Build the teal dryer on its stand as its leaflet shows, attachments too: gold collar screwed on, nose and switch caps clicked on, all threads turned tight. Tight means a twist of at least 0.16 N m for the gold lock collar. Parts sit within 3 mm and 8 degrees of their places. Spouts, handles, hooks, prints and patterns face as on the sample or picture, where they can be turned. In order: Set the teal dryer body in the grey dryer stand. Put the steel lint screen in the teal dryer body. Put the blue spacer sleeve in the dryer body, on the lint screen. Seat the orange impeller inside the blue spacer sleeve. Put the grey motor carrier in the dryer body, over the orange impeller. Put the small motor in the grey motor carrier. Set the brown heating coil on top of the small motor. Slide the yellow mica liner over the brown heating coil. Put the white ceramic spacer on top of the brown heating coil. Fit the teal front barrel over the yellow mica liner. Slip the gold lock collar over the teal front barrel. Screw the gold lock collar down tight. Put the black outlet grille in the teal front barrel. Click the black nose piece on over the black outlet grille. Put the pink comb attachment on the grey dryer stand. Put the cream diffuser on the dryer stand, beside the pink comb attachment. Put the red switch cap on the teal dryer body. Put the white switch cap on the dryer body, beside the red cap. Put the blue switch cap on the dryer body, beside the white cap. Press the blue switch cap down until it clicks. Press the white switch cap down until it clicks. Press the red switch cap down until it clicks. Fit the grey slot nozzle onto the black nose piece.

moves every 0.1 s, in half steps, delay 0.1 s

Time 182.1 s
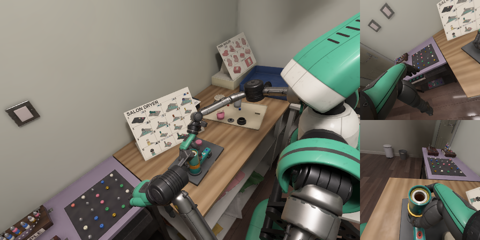C536 R487676404523587457412500453057t515509624i524581625m506581625r490540566l478539560e575624466 L461628325500600500586500448096t515512623i521394624m504394625r487393622l472396602e525638270

R502500501502520501500t501512499i500496499m500496499r500500497l501500498
R505500504500536500500t501519498i499493499m500494498
R505498504500550500500t501519498i499492499m500492498r500500497l501500497
R504498501500554500500t501519498i499490499m500490498r500500497l501500497e516438523
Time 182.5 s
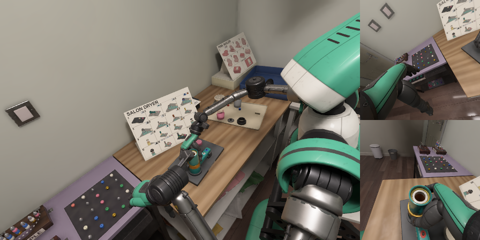C536 R487676404512588454403501477054t515511624i524580625m506580625r490540564l479539557e580619471 L461628325500600500586500448096t515512623i521394624m504394625r487393622l472396602e525638270

R504500501500552500500t501518498r500500497
R506500500500550500500r500500497l500500498e508466509
R506500500498550499500r500500497l500500498e512510510
R504500499498554499500
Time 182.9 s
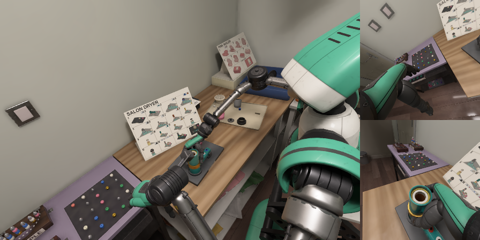C536 R488676404496588452400500509054t515511624i524579625m506580625r490540561l479539555e581611473 L461628325500600501586500448096t515512623i521394624m504394625r487393622l472396602e525638270

R504500499500558500500r500501497l500501498
R504500499500562500500
R505500497500564500500
R503500497500562500500t502518498r500501499l500501499e469522470
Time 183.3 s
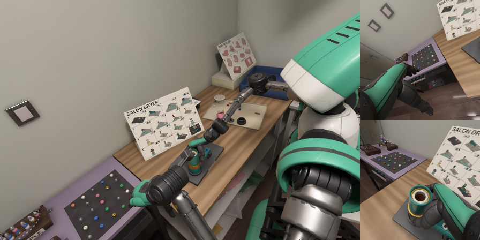C536 R488676405476587458413500550054t515511624i524579625m506580625r490541558l479540553e582618473 L461628325500600500586500448096t515512623i521394624m504394625r487393622l472396602e525638270

R503500497500562500500
R503500497501562498500
R503500497501562498500r499501499l500501499e456520445
R504500495502562499500
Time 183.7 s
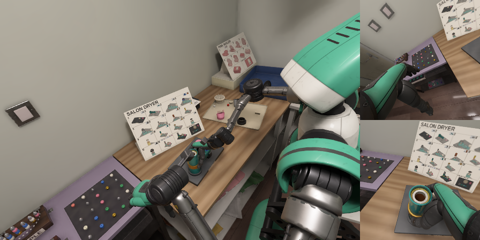C536 R488676404459587472444501583053t514511624i524579625m506580625r490541557l478541552e575623466 L461628325500600500586500448096t515512623i521394624m504394625r487393622l472396602e525638270

R502500494502564501500
R502500494500564500500e458520429
R502500494501562498500
R501500496501554498500
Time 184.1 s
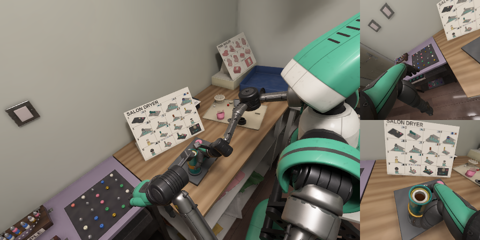C536 R488676404450587493486500599053t514511624i524579625m506580625r490542556l478542551e566627453 L461628325500600500586500448096t515512623i521394624m504394625r487393622l472396602e525638270

R501500496501542498500
R501502498501528498500
Rt503519498r500501499
R502500501
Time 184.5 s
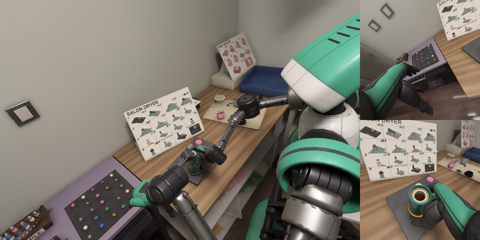C536 R488676404451587506512500599053t514511624i524579625m506580625r490542556l478542551e561631442 L461628325500600500586500448096t515512623i521394624m504394625r487393622l472396602e525638270

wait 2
R500500500t503518498i499491499m500492498
Rt501509500i499496500m500496500
R500498500t499500500i500501500m500500501
Rt500499500m500501500
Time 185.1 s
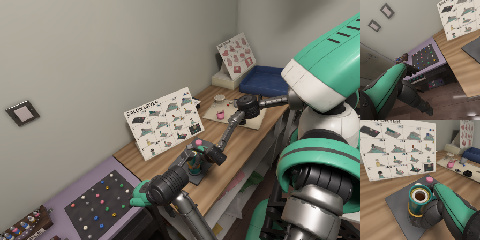C536 R489676404451587506513500599055t515510624i524580625m506580625r490543556l478542551e561631441 L461628325500600500586500448096t515512623i521394624m504394625r487393622l472396602e525638270

R500498500500498500500t500499500i500502500m500502500
R499500502500484500500t501498500i500502500m500502499
R499500504500466500500t501497500i500503500m500503500e514484544
R498498506500444500500t500495500i500507500m500506500r500499502l500500502
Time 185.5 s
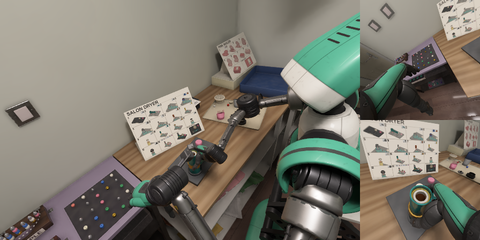C536 R488676404451587502505500600059t515508624i524582625m506582625r490543556l478542551e562630443 L461628325500600501586500448096t515512623i521394624m504394625r487393622l472396602e525638270

R498498506500426500500t500497500i500506500r500498506l501498505
R500500508498420499500r500499505l501497505e551472588
R498500506498418499500r500499503l501498505e555470583
R496498505498418499500r500498503l500500503
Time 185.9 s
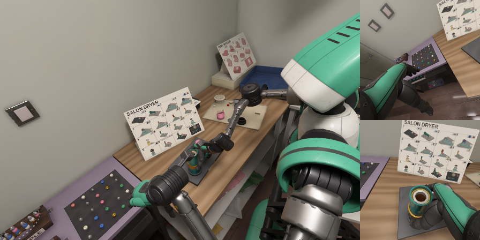C536 R488676405459587474446500584068t515505624i524588625m506588625r490541561l478539556e573624463 L461628325500600501586500448096t515512623i521394624m504394625r487393622l472396602e525638270

R496498505500418500500t500501500r500498503l500500503e553474559
R495498503500418500500r500499503
R495498503498420499500e531464530
R495498503498428499500r500501502
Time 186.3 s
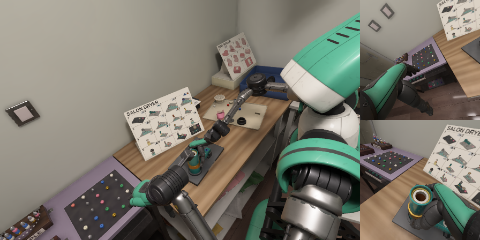C536 R488676404479588457411501545068t515505624i524588625m506588625r490539564l478539559e580619472 L461628325500600500586500448096t515512623i521394624m504394625r487393622l472396602e525638270

R493498502498436501500l501500501
R493498502498444501500
R493496502498450501500
R492498500500450500500e491540489
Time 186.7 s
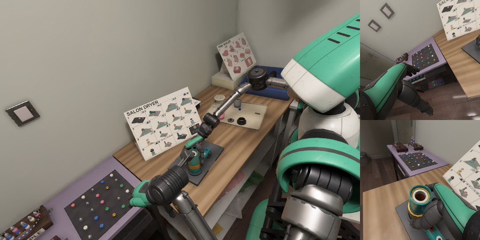C536 R487676404502587451400501496068t515505624i524588625m506588625r490540566l479539560e581612473 L461628325500600500586500448096t515512623i521394624m504394625r487393622l472396602e525638270

R494500498500446500500e487566481
R498500499498446499500
R499498498498452501500
R499498496499468502500
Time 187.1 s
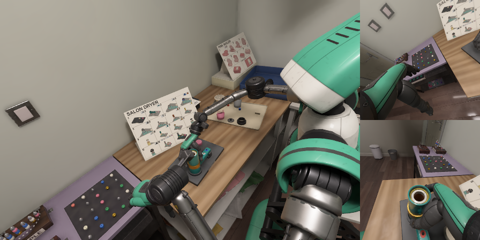C536 R487676405519587454407501463068t515505624i524588625m506588625r490540566l479539560e578622469 L461628325500600500586500448096t515512623i521394624m504394625r487393622l472396602e524639270

R501498498
hold
hold
Rt500501500i500499500m500499500
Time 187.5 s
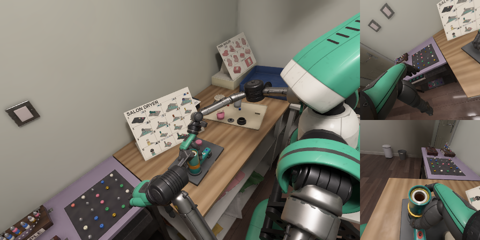C536 R487676404523587456411500454068t515505624i524588625m506588625r490540566l479539560e576625466 L461628325500600500586500448096t515512623i521394624m504394625r487393622l472396602e525638270

R500500500500498500500t500505500i500495500m500495500
hold
R501500498500500500500t500505500i500495500m500495500
Rt500505500i500495500m500495500
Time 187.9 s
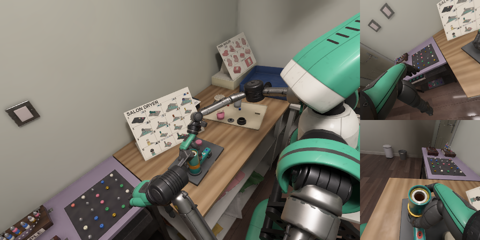C536 R487676404523587456411501454059t515509624i524583625m506583625r490540566l479539560e576625466 L461628325500600500586500448096t515512623i521394624m504394625r487393622l472396602e525638270

R500500500t501500500i500495500m500495500
Rt500499500i500495500m500495500
Rt500504500i500499500m500499500
Rt500513499i499497500m500497499r500500498l500500498
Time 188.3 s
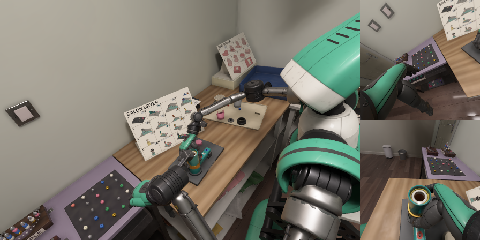C536 R487676404523587456411500454057t515508624i524580625m506580625r490540566l479539560e575625466 L461628325500600500586500448096t515512623i521394624m504394625r487393622l472396602e525638270

Rt501520498i499494499m500494498r500500497
Rt501519498i499493499m500493498l501500497
Rt501519498i500490499m500491498r500500497
Rr500500497l501500497
hold
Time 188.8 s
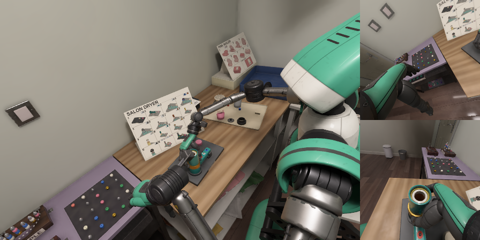C536 R487676404523587456411501454054t515511624i524580625m506580625r490540563l479539557e576625466 L461628325500600500586500448096t515512623i521394624m504394625r487393622l472396602e524638270

Ri499491499r500500497l500500498
R500500500500508500500t502519498r500501497l500500498
R502500501500520500500
R503500503502536501500r500501498l500501498
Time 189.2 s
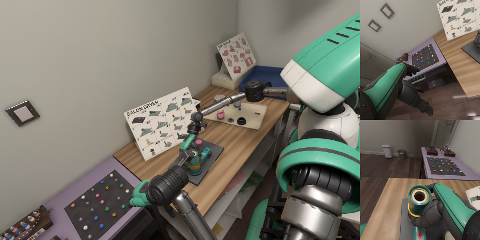C536 R487676404521587456409501458054t515511624i524580625m506580625r490540559l479540554e577624468 L461628325500600500586500448096t515512623i521394624m504394625r487393622l472396602e524638270

R504500501502550501500e524454530
R504500501500554500500
R504500501498550499500r500501499l500501498
R506502500498548499500e507470510
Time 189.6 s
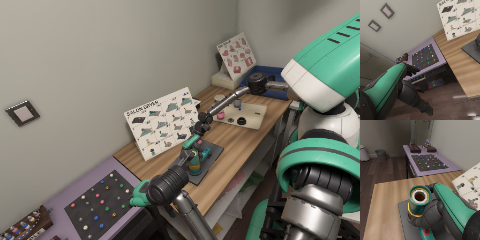C536 R487676404507588452401501487054t515511624i524580625m507580625r490541557l479541552e580616472 L461628325500600500586500448096t515512623i521394624m504394625r487393622l472396602e525638270

R505502497500552500500e510508507
R505502497500556500500r499501499
R504500499500560500500
R505502497500562500500
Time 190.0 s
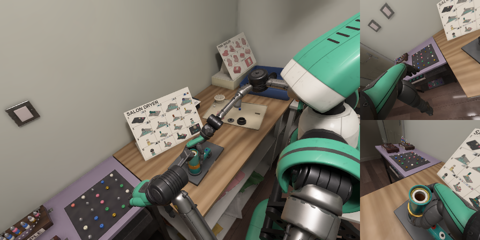C536 R488676405488587452403500525053t515511624i524580625m506580625r490542557l478541551e583616474 L461628325500600500586500448096t515512623i521394624m504394625r487393622l472396602e525638270

R503500497500562500500e480530477
R503500497500562500500
R503500497500562500500
R501500496500562500500e455520454
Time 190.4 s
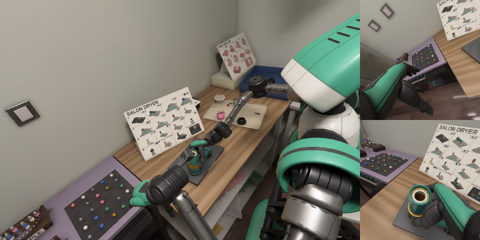C536 R488676404466587464427500569053t514511624i524580625m506580625r490542556l478541551e578624468 L461628325500600500586500448096t515512623i521394624m504394625r487393622l472396602e525638270

R501500496501562498500
R501502496502562499500
R501502496502564499500e457520433
R501502496501564498500
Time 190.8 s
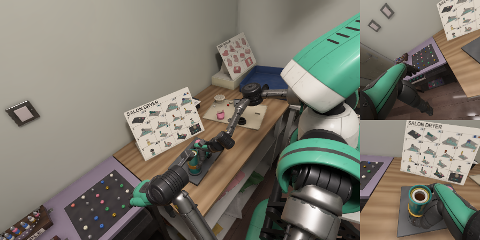C536 R488676404454586479459500591054t514511624i524580625m506580625r490542556l478541551e570627460 L461628325500600500586500448096t515512623i521394624m504394625r487393622l472396602e525638270

R501502496501562498500
R501502496501554498500
R501502496501542498500e478510446
R501502498501528498500
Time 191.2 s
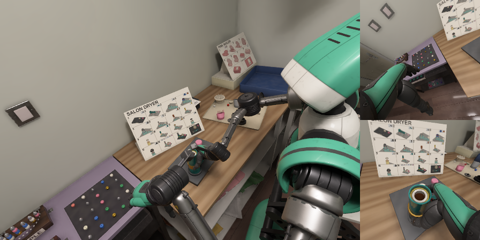C536 R488676404450586502505501600053t514511624i524580625m506580625r490542556l478541551e562632443 L461628325500600500586500448096t515512623i521394624m504394625r487393622l472396602e525638270

hold
hold
Rt503518498m500492499r500501500
Rt501509500i499496500m500496500
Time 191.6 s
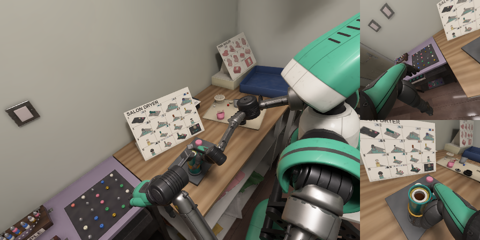C536 R489676404450586506513501599054t514511624i524580625m506580625r490543556l478541551e561632441 L461628325500600500586500448096t515512623i521394624m504394625r487393622l472396602e525638270

R499500502t500499500i500501500m500501500r500499500
Rr500499500
R499500502501498498500t500499500i500502500m500502500
R499500502501484498500t500498500i500502500m500502500
R499500504500466500500t501497500i500503500m500503500
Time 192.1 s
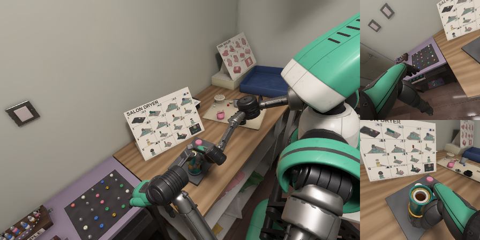C536 R488676404451587504508500600059t514509624i524582625m506582625r490542556l478541551e562631443 L461628325500600501586500448096t515512623i521394624m504394625r487393622l472396602e525638270

R498500506500444500500t501494500i500506500m500506500r500498502l501498502e526482568
R500500508500428500500t501497500r500499506l501498505
R498498508498422499500r500499506l500499504e549472587
R496498507498420499500l500499503e555470581
